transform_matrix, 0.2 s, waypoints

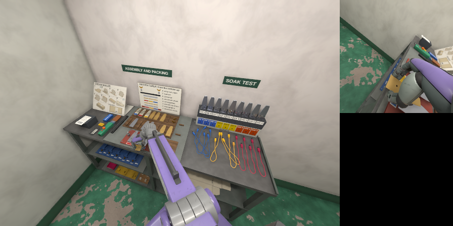R 582 -64 848, -9 5 -100, 82 56 -4, 39, tips 15 21 121, 24 75 123, 7 75 123, -8 30 73, -18 32 66. Base. Camera 20 114 1616, 59 -52 -62, -66 -75 0
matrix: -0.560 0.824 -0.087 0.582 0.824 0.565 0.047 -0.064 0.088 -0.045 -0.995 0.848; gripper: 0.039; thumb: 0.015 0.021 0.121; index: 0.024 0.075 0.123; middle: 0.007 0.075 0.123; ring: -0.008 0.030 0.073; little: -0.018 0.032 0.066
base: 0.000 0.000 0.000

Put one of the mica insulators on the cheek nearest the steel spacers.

matrix: -0.565 0.825 -0.018 0.581 0.817 0.562 0.125 -0.065 0.114 0.056 -0.992 0.851; gripper: 0.024; thumb: 0.015 0.023 0.121; index: 0.024 0.073 0.123; middle: 0.007 0.074 0.123; ring: -0.008 0.030 0.072; little: -0.017 0.032 0.067
